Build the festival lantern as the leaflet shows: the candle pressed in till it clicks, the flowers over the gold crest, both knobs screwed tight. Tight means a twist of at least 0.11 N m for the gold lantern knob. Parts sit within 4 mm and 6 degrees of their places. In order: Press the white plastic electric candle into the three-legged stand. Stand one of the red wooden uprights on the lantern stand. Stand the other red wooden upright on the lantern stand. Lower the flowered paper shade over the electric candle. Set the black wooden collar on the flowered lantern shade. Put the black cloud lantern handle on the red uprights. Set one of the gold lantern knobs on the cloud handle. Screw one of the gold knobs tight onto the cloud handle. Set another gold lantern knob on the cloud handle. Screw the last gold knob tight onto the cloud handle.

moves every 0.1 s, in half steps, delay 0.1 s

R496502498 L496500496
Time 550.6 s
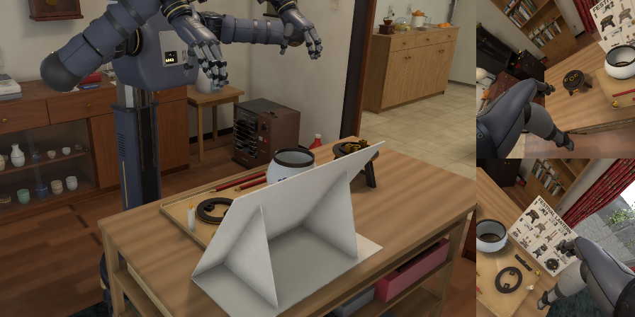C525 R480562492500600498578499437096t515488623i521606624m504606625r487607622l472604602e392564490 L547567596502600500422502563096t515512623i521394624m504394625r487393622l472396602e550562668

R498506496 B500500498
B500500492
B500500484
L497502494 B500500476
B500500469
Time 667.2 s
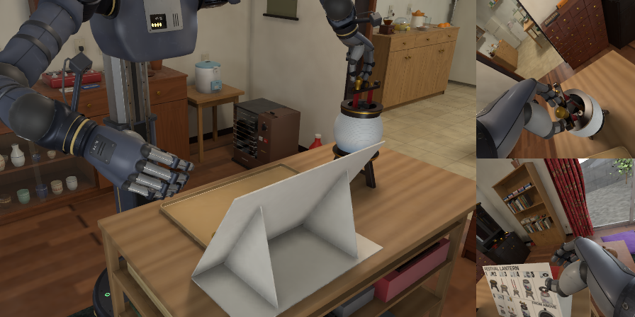C525 R475575402573548548556499417034t515523625i521571625m504571625r488572622l472574609e379562462 L585574547500600500424500435032t515477624i524430625m507430626r490460566l479461559e559511608

L500512496t500496500i500504500
Lt500496500i500504500m500505500
Li500504500
Lt500496500i500504500m500504500
L500502500t500501500i500504500m499500500
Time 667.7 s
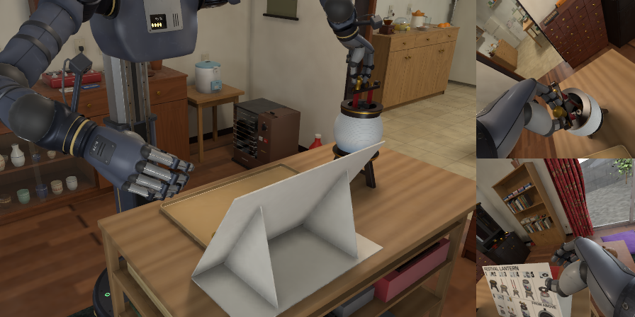C525 R476576402573548548556499417034t515523625i521571625m504571625r488572622l472574609e379562462 L585576546500600500424500435020t515472624i524436625m507437625r490460566l479461559e559511607

Li500504500
L500502500500510500500t500499500i500501500m500501500
L500502500500530500500t501491498i499501499m500504499r500500499l500499499e499486524
L500502502500554500500t501485497i499503499m500506498r500500497l500500498
L500502502500580500500t501488497l501500497
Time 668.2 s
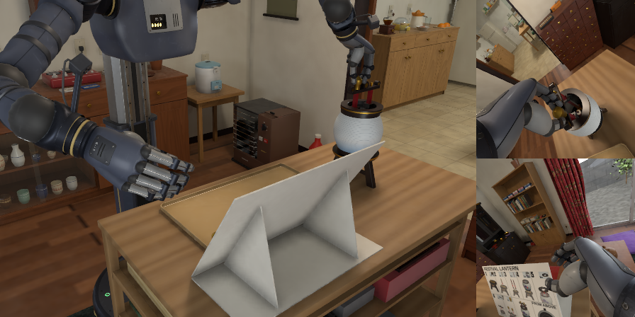C525 R476576402573548549556499417034t515523625i521571625m504571625r488572622l472574609e379562462 L585576546500600500418500443018t515472624i524439625m506438625r490460566l479461559e559511610

L498502504500596500500t500489497i499505498r500500497l501500497
L498502504498602500500t500489497i499506498m500507497r500500497e486500600
L498502504498602500500t500487496i499507498r500500497l500500497
L498502502498602500500t500485496i499507498m500508497r500500497l500500498
L500502502498596500500t500484495i499508498r500500497l500500498
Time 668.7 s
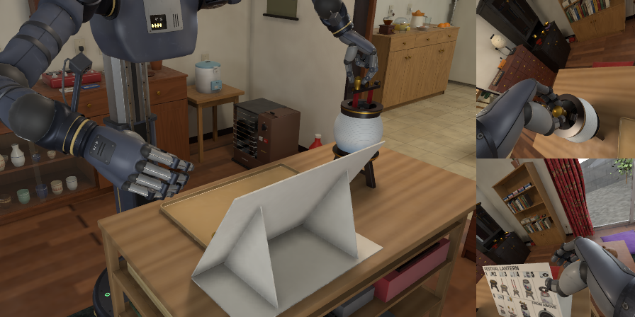C525 R476575402573548549556499417034t515523625i521571625m504571625r488572622l472574609e379562462 L585576546499600501403499526016t516470624i523439625m506438625r490460561l479461555e557512632

L502502500498588500500r500499497l500499498
L502502500498580500500m499508496e487502534
L500502500498574500500
L500502500498572500500t499485495r499499498l500499499
L502502500498572502500
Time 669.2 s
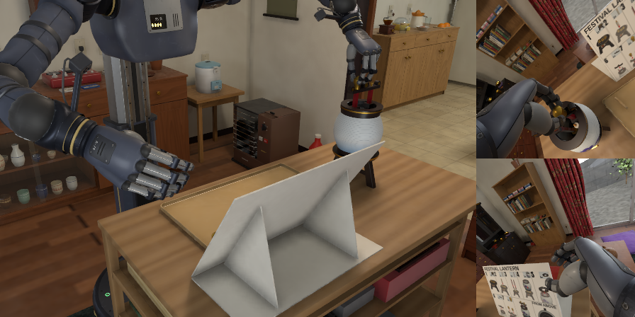C525 R475575402573548548556499417034t515523625i521571625m504571625r488572622l472574609e379562462 L585576547500600501453499588015t516469624i524439625m506439625r490459558l479460552e553515644

L502502500500574502500
L500502500500576500500m500508497r500498499l500499499
L500502500500582500500
L500502498500592502500
L500504498500600502500
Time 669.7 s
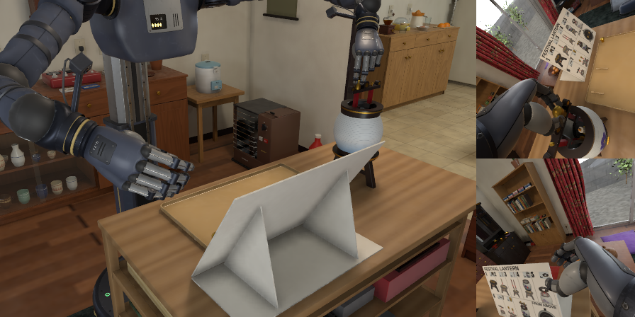C525 R476575402573548548556499417034t515523625i521571625m504571625r488572622l472574609e379562462 L585576547500600501522499598015t516470624i524439625m506439625r490457556l478458551e556518638

L500504498500602500500e520502401
L500504500500602500500
L500502500500604500500
L500502500502604500500
L500504500502602498500e493494394
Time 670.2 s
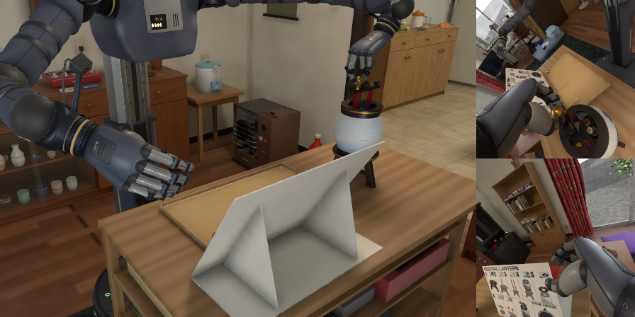C525 R476576402573548548556499417034t515523625i521571625m504571625r488572622l472574609e379562462 L585576547499600499592501539015t515469624i524439625m506439625r490457556l478458551e560521612

L500502500502582498500
L500502500502542500500
L500502502504512500500
hold
L502502502
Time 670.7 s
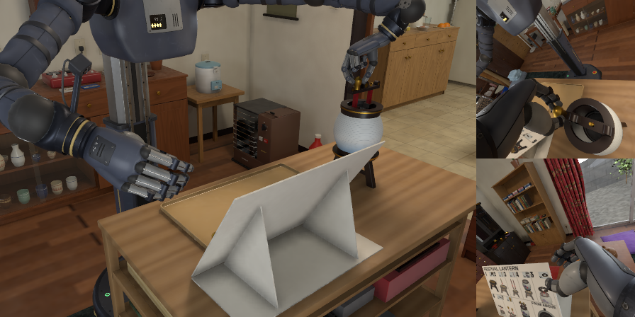C525 R475576402573548548556499417034t515523625i521571625m504571625r488572622l472574609e379562462 L584576546499600500599501483015t515469624i524439625m506438625r490457556l478458551e559521596

L500502500500500498500
hold
L500502500
hold
Lt500492498i499504499m500505499
L500498500500498500500t500499500i500501500m500501500
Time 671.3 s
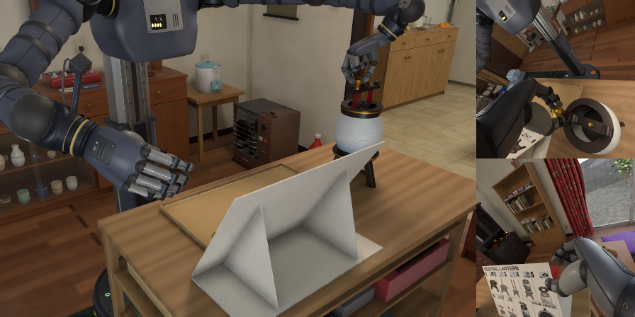C525 R475576402573548548556499417034t515523625i521571625m504571625r488572622l472574609e379562462 L585576546500600500599500483015t515469624i524439625m506438625r490457556l478458551e559521596

L500496500500492500500t500501500i500499500m500499500
L500494500500484500500t500502500i500497500m500497500
L500494500500462500500t500503500i500496500m500496500
L500498500500424500500t500506500i500492500m500493500r500501502l500501501e508494572
L500500502500396500500t500504500r500502504l500501504
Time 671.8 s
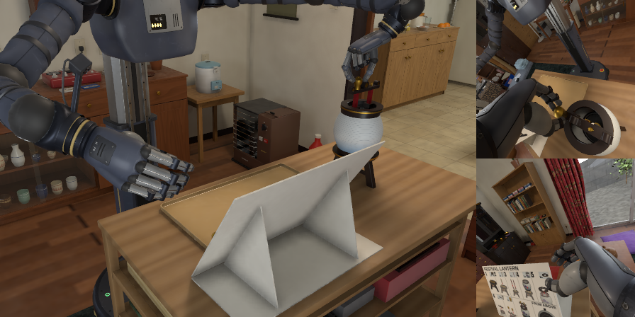C525 R475576402573548549556499417034t515523625i521571625m504571625r488572622l472574609e379562462 L585575546500600501600500506023t515473624i524435626m506435626r490457556l478458551e559521600

L500500504500386500500r500503505l500501503e499488623
L498502504498384500500r500502506l501501505
L498500500498384498500r500500504
L498498498498390498500m501500500r500500504l500500503e478484599
L498500498498404500500l500500502
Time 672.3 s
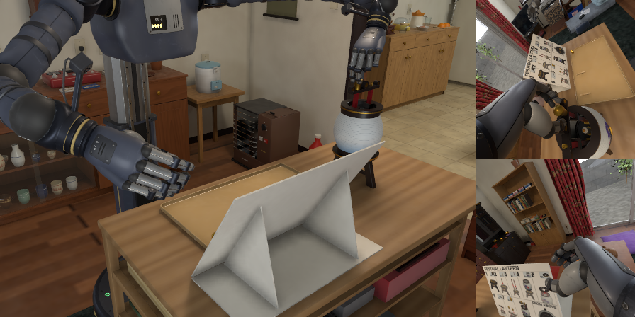C525 R476575402573548549556499417034t515523625i521571625m504571625r488572622l472574609e379562462 L585575547500600502543499590031t515476624i524430626m506430626r490459563l478460557e558520630

L498502498498414500500r500500502e481478552
L500504498498420498500r500500502
L500502498498426498500l501500501
L498502500500428500500
L498500500500426500500e496476502
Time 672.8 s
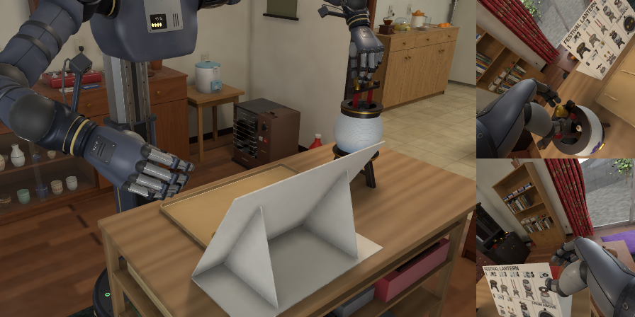C525 R476576402573548548556499417034t515523625i521571625m504571625r488572622l472574609e379562462 L585575547500600500468499595031t515476624i524430626m507430626r490460566l479460558e554515644

L500502498500426500500l500501501
L500502498500426500500
L500504500502420500500
L502502500502408500500e516476442
L502502498500398500500
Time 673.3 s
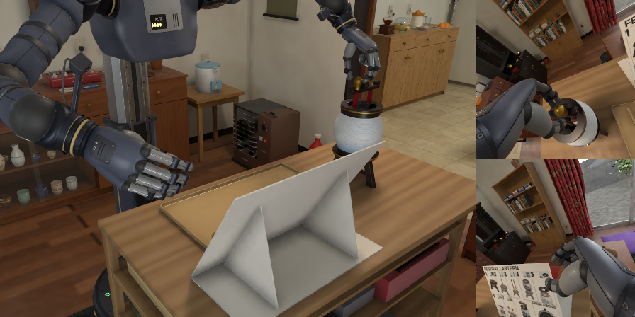C525 R476575402573548548556499417034t515523625i521571625m504571625r488572622l472574609e379562462 L585575547499600500413499550031t515476624i524430626m507430626r490460566l479461560e555511640

L500502498502392498500e518476402
L500502498502386500500
L500502498502384500500e507484393
L498504500502396502500
L498502500502438502500
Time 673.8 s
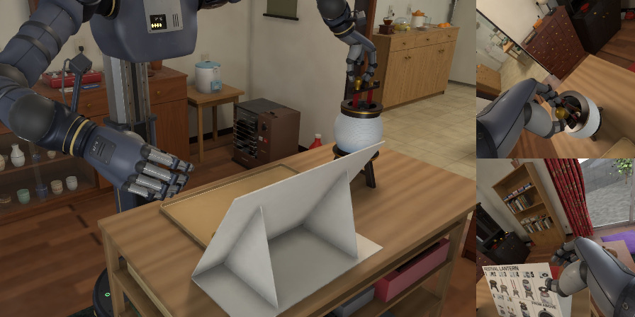C525 R476576402573548548556499417034t515523625i521571625m504571625r488572622l472574609e379562462 L585574546500600499413500451031t515476624i524430626m507430626r490460566l479461560e559506615

L498502500502478502500
L498502502
hold
hold
hold
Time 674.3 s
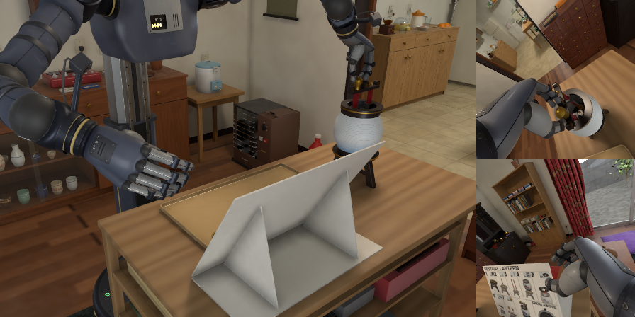C525 R475575402573548548556499417034t515523625i521571625m504571625r488572622l472574609e379562462 L585574547500600500423500436031t515476624i524430626m507430626r490460566l479461560e559507608

hold
hold
L500502500
hold
hold
L500504498t500499500i500502500m500502500
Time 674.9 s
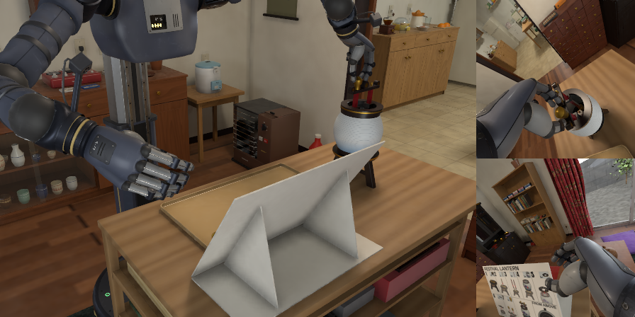C525 R476575402573548548556499417034t515523625i521571625m504571625r488572622l472574609e379562462 L585574546499600500423500436031t515476624i524430626m507430626r490460566l479461560e559507607

L500508498t500495500i500506500m500506500
L500512496
L500510498t500496500i500506500m500506500
Lt500496500i500506500m500506500
Lt500496500i500506500m500506500
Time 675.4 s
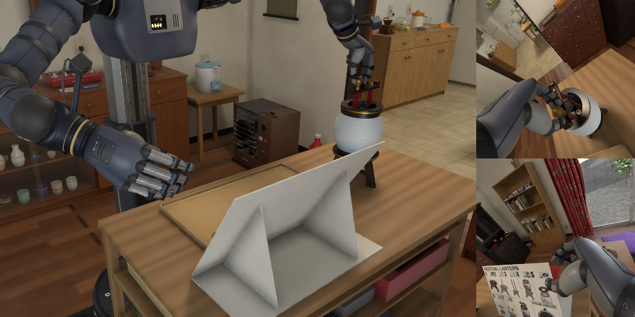C525 R476576402573548548556499417034t515523625i521571625m504571625r488572622l472574609e379562462 L585576546499600500423500436021t515472624i524436626m507436626r490460566l479461560e559508607

Lt500501500i500506500m500501499
Lt500495499i500503499m499504498
L500502500500502500500t501485495i499506497m499508496r500500497l500499498
L500502500500518500500t502478493i498507496m499510496l501500497
L500502500500540498500t502480494i498507497r500500497l501499497
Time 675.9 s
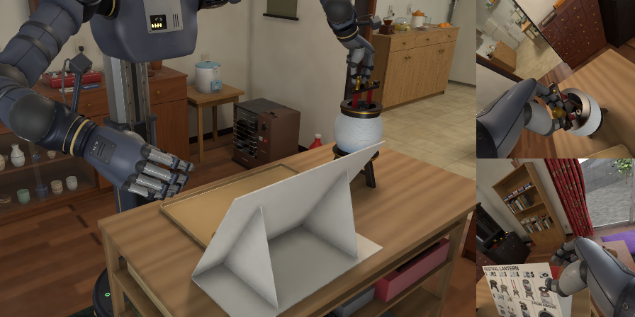C525 R476576402573548548556499417034t515523625i521571625m504571625r488572622l472574609e379562462 L585576546499600500421500438016t515471624i524441625m506439625r490460565l478461559e559508607

L498502502500568500500m500510496r500500497l501499497e498488561
L498504502500590500500t501482495i499508498r500500497
L498504504498598500500t500481494m500511496r500500497l500500498
L500504504498600500500t500479493i498510497m500512495r500500497l500500498e486510600
L500504502500602500500t501476491i498511496m499513494l500500498
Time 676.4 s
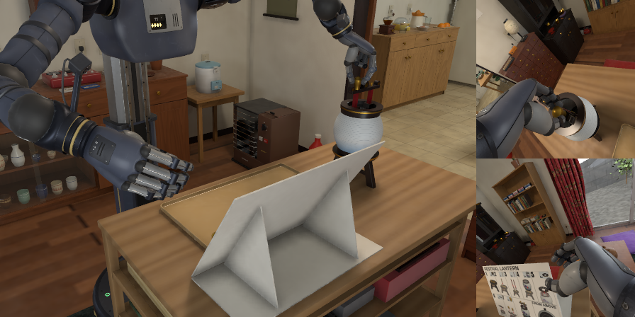C525 R475575402573548549556499417034t515523625i521571625m504571625r488572622l472574609e379562462 L585576546500600500400500507015t516470624i524441625m506439626r490460561l479460555e558508624

L500506502500600500500t501475491m499514494r500499497l500499498
L500506502498590500500i498511496l500499498
L500506502498580502500e485508546
L500506502498574502500r500499498l500499499
L502506502498570502500
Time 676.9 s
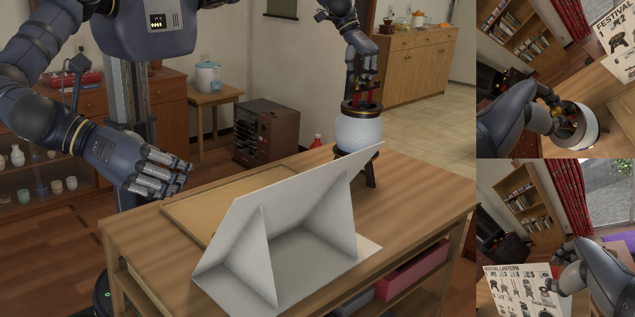C525 R475575402573548548556499417034t515523625i521571625m504571625r488572622l472574609e379562462 L584576546500600501440499580014t516470624i524441625m506439625r490459557l478459552e554512642

L504506500500568500500
L502506502500568500500t500475491m500513494r499498499e505524493
L502506502500572502500
L502506502500576502500
L502508500500584502500
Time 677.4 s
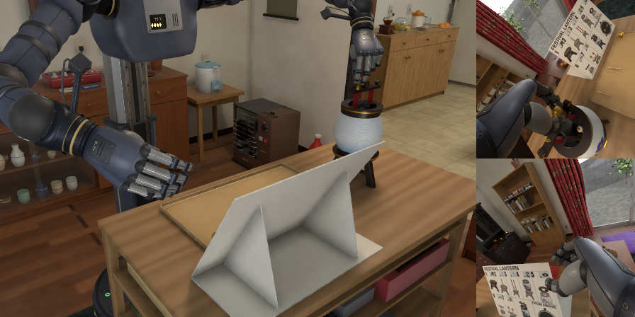C525 R475575402573548548556499417034t515523625i521571625m504571625r488572622l472574609e379562462 L585576547501600501502499600015t516470624i524441625m506439625r490457556l478458551e554516642

L502508500500594504500
L500508500500602504500
L500508500500602502500e520506399
L502508500500590502500e512500404
L502508500502574502500e505498415
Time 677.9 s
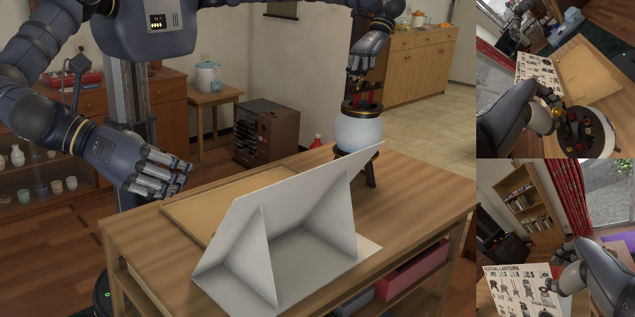C525 R475576402573548548556499417034t515523625i521571625m504571625r488572622l472574609e379562462 L585576546501600499579500562015t518470624i524440625m506439625r490457556l478458551e559520623

L500508500502564502500t497476491
L500506502502560502500
L502508502502560500500
L502508500502560500500t494476491i498513495m499512495
L500506500502544502500
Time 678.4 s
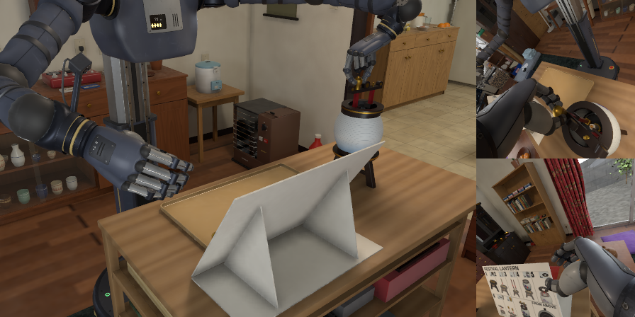C525 R475576402573548548556499417034t515523625i521571625m504571625r488572622l472574609e379562462 L585576546500600499600500507014t519469624i524439626m506440625r490457556l478458551e560521604

L500508500502520502500
hold
Lt492477491i497514495
Lt497480493i497512496m500510496
L502506500502498500500t496490497i499506498m501504498
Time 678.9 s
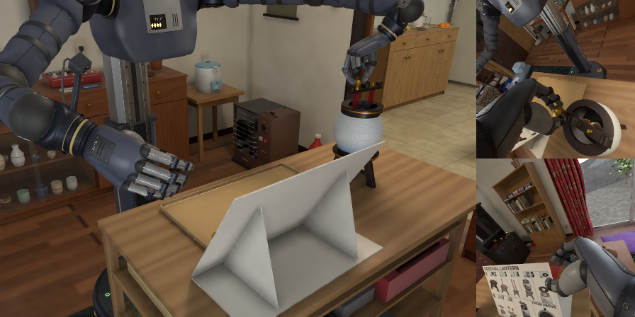C525 R475575402573548548556499417034t515523625i521571625m504571625r488572622l472574609e379562462 L585576546500600500600500493013t519469624i524440625m505440625r490457556l478458551e559522599

L502504500t500501500i501500500m501500500
L500502502500494500500t500502500i500498500m500498500
L500500502500492500500t500503500i500497500m500497500
L500494502500490502500t500503500i499496500m499496500
L500488500500488502500t498509500i500491500m500490500r500501502l500501501
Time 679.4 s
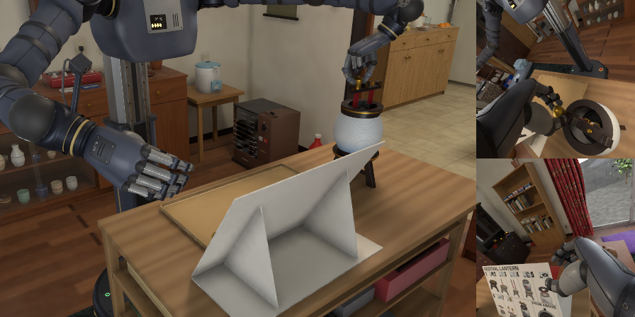C525 R476576402573548548556499417034t515523625i521571625m504571625r488572622l472574609e379562462 L585576546500600500600500498019t520471624i525436626m505438625r490457556l478458551e559521600

L500490500500490500500t496509500i499493500m501492500r500502506l501502505
Lt496505500r500502504l500501503
Lt497500500r500503504l501502505
Lr500502504l500501504
hold
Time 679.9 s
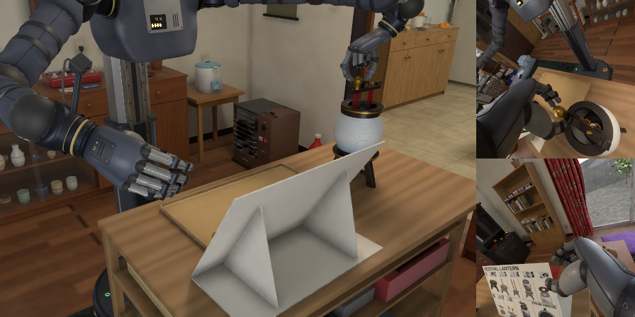C525 R476575402573548548556499417034t515523625i521571625m504571625r488572622l472574609e379562462 L585574546500600500600500503034t515479624i524429626m506429625r490460561l478460556e560521601

hold
Lr500500502l501500501
Ll501500501
Lr500499501
Lr500499501
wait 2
L491484493500498500500t500504500i500496500m500495500e500478500
L478472482500496500500e499474506
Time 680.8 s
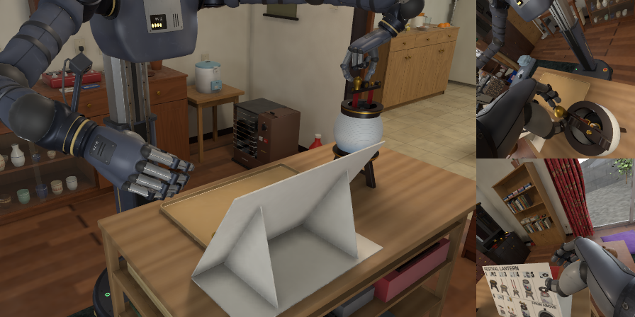C525 R476576402573548548556499417034t515523625i521571625m504571625r488572622l472574609e379562462 L585574546500600500600500503034t515478624i524429626m506429625r490460566l479461560e560521601

L451490459500488500500t500504500e501490508
L429522437500480500500e500502504
L420544428500474500500
L418554426500472500500
L418558426498472500500
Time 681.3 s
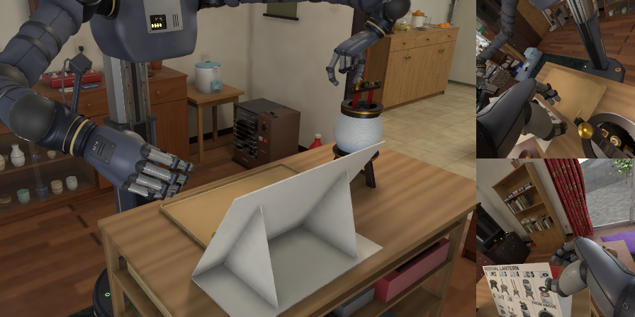C525 R475576402573548548556499417034t515523625i521571625m504571625r488572622l472574609e379562462 L571575534500600501598500517042t515482624i524425626m506424625r490460566l479461560e560520602

L418558428498474500500e498516480
L418558428498474500500e495510474
L418560428498472500500e494514466
L418560426498472500500
L420560426498472500500
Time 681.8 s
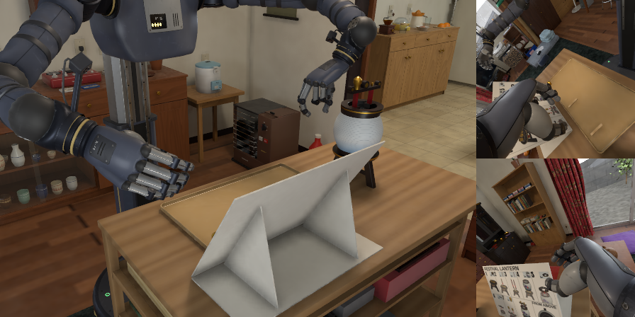C525 R475575402573548548556499417034t515523625i521571625m504571625r488572622l472574609e379562462 L549591514500600501591500542042t515482624i524425626m506424625r490460566l479461560e558525595

L420558426498472500500e485518451
L418560428498474500500e480514446
L418560428498474498500e475514436
L418560426500472498500e471514435
L418558426498472500500e464512427
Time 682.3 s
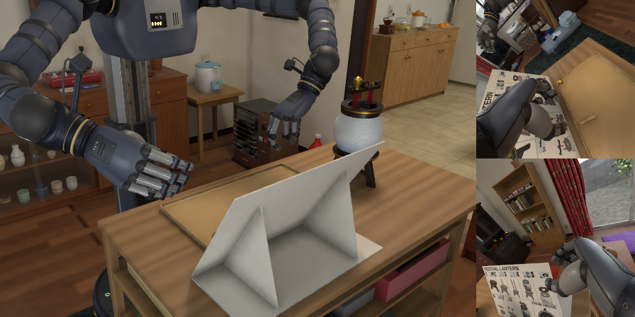C525 R476575402573548548556499417034t515523625i521571625m504571625r488572622l472574609e379561462 L527606495500600501578500563042t515482624i524425626m506424625r490460566l479461560e553531580

L420558426498472500500e456510424
L420558426498472498500e445508417
L418562428498474498500e435508414
L420562428498474498500e430520425
L422562430498474498500e425542436
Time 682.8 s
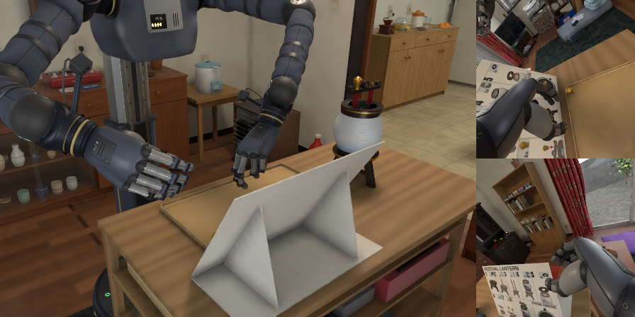C525 R476576402573548548556499417034t515523625i521571625m504571625r488572622l472574609e379562462 L504622475500600501559500581042t515482624i524425626m506424625r490460566l479461560e540536559

L431560437498476498500e426556451
L444556446498478498500e430560465
L464554466498486500500e446556484
L482548482498492500500e461546494
L495530492e482524500
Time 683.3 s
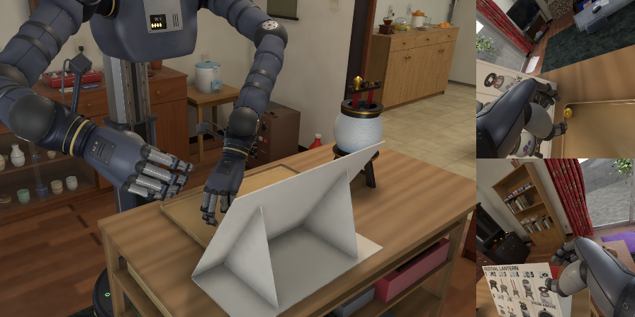C525 R475576402573548548556499417034t515523625i521571625m504571625r488572622l472574609e379562462 L488637460499600501542500591042t515482624i524425626m506424625r490460566l479461560e521552548

L500512496500500498500e494504497
Le502496498
hold
hold
hold
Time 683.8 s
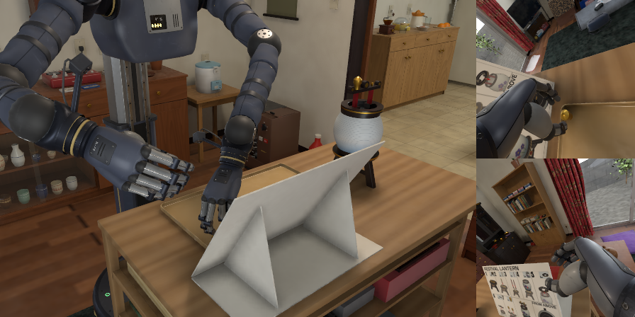C525 R476576402573548548556499417034t515523625i521571625m504571625r488572622l472574609e379562462 L487640459500600501541500591042t515482624i524425626m506424625r490460566l479461560e517556548

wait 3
L502504498
hold
L500502500
hold
L500514500t500494500i500507500m500505500
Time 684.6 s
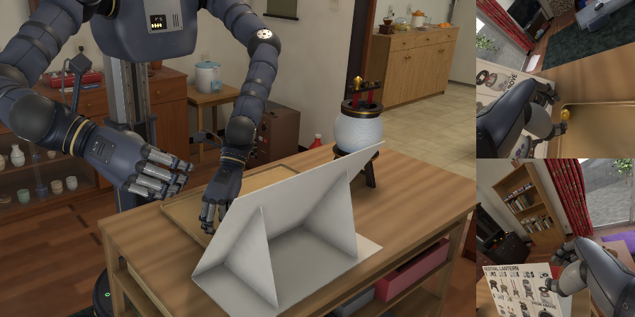C525 R475576402573548548556499417034t515523625i521571625m504571625r488572622l472574609e379562462 L487640459500600501541500591042t515482624i524425626m506424625r490460566l479461560e517556548

L500538498e479530506
L500546498i500507500m500505500e471542509
L500538500t500496500i500507499m500505500e479528506
L500522500t500496500i500507500m500505500e492512503
Li500506500m500505500e500502502
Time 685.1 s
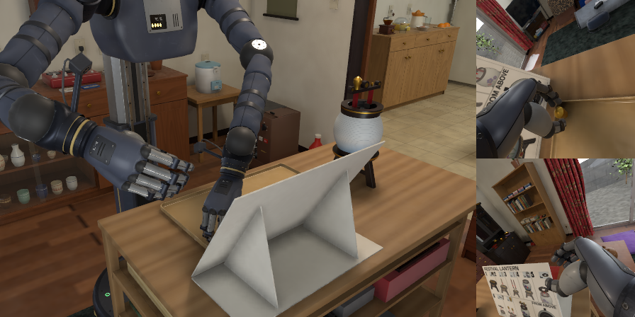C525 R475576402573548548556499417034t515523625i521571625m504571625r488572622l472574609e379562462 L487648459500600501541499591029t515476624i524433626m506430625r490460566l479461560e512563549

Lt500496500i500505500m500505500
Lt500496500i500506500m500505500
Lt500496500i500506500m500505500
Lt500501500i500501500m500505500
L502498498t500497499i499504498m500501499
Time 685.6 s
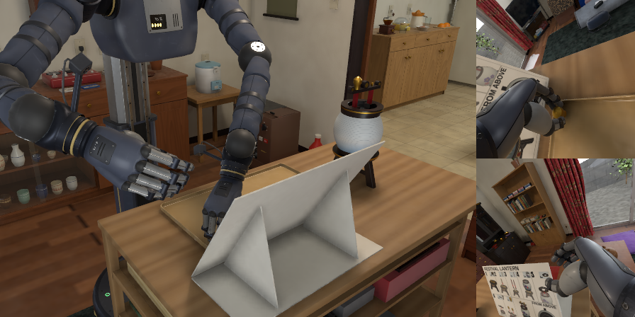C525 R475576402573548548556499417034t515523625i521571625m504571625r488572622l472574609e379562462 L487648459500600501541500591018t515472625i524441626m506437626r490460566l479461560e511564549

L502490498t501491498i499505498m500502499r500500499l500500499
L500472498t501484496i499507498m500504498r500500497l500500497e527484507
L500450500t501487497i499506498m500504498l501500497e540482514
L500452498i498507498r500500497e534484513
L502476498m500505498r500500497l501499498
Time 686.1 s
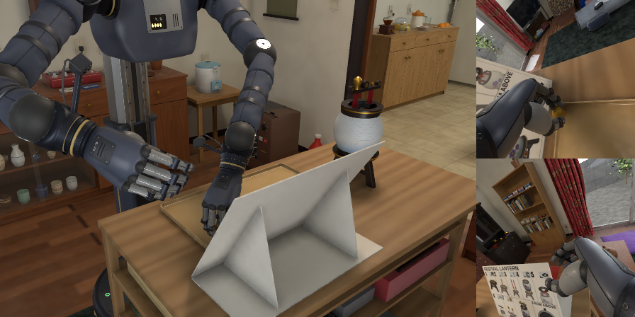C525 R475576402573548549556499417034t515523625i521571625m504571625r488572622l472574609e379562462 L487642459500600501541500591016t515471624i525441626m506438625r490460564l479461557e516562551

L500498500500500500500l500500498
hold
Lr500500497l500500498
L505492506500496500500
L516472514500488500500e540484520
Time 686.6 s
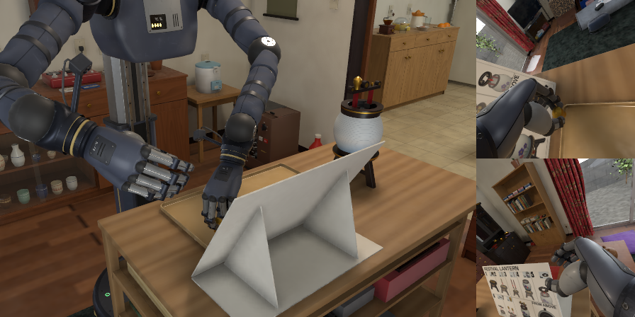C525 R476576402573548549556499417034t515523625i521571625m504571625r488572622l472574609e379562462 L487639459500600500541500591016t515471624i524441626m506438625r490460560l479461555e518561551

L535454526500476500500r500499498l500499498
L551444543500462502500t502488497i499508498
L562440556500452502500t502485496i498509497m500506497
L571438563500446502500m500507497r500499499l500499499
L575436564502442500500
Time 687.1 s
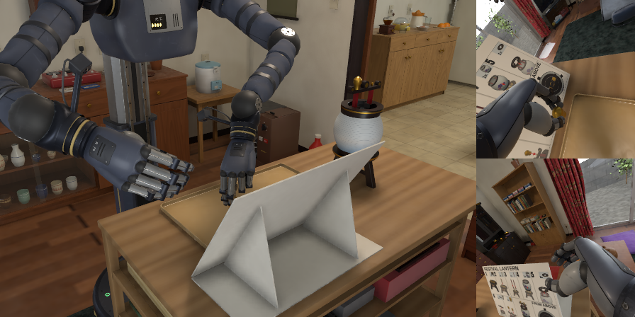C525 R476576402573548549556499417034t515523625i521571625m504571625r488572622l472574609e379562462 L498626468500600500515500599016t515471624i524442626m506438625r490459557l478459552e534556562

L575436566502442500500r500499499
L575436566502442502500
L578438568502442502500e542470556
L578438568502442502500m499506498r499498499e536468551
L578436568502442500500e531466547
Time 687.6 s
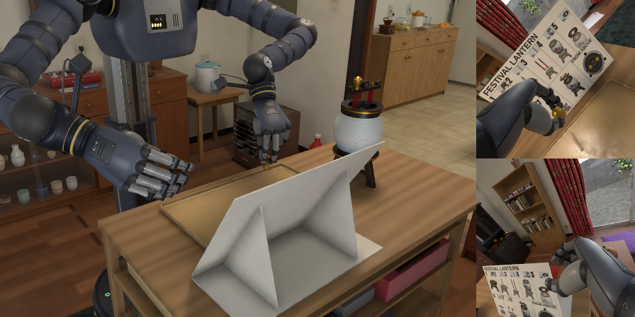C525 R476576402573548549556499417034t515523625i521571625m504571625r488572622l472574609e379562462 L518608486499600499461500592016t515471624i524442626m507439625r490458556l478458551e548551580

L578436568502442500500e527466543
L578438568502442502500e522466540
L576438568504442502500e520466538
L575436566504442502500e518466534
L575438566502442502500e516466535
